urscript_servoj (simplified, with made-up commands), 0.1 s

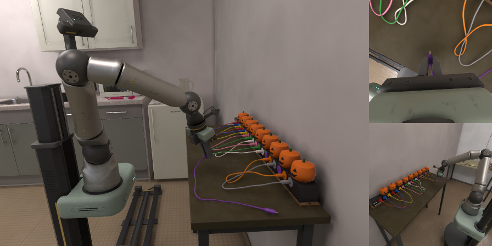R joints 85 31 86 119 -27 44 -21, 485 -66 76, 28 19 -94, 56 -83 0, 10. Torso joints 363. Base. Camera 404 -858 418, 0 97 -26, 100 -1 -5
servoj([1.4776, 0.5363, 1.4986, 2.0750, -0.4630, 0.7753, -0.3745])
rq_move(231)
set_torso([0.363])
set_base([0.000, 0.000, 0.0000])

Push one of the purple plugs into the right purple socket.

servoj([1.2703, 0.5203, 1.3040, 1.9541, -0.4956, 0.7602, -0.1874])
rq_move(254)
set_base([0.000, 0.000, -0.0002])
